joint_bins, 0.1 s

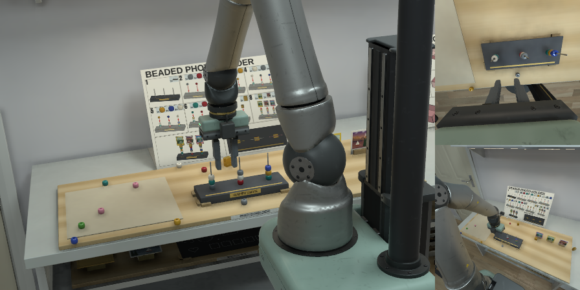R joints 45 11 -30 134 9 37 6, 139 -328 121, 0 0 -100, -100 -3 0, 28. Torso joints 492. Base. Camera 416 990 682, -18 -92 -36, -97 22 -6

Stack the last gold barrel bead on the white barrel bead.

119 131 133 129 130 123 139 66 128 128 128 128
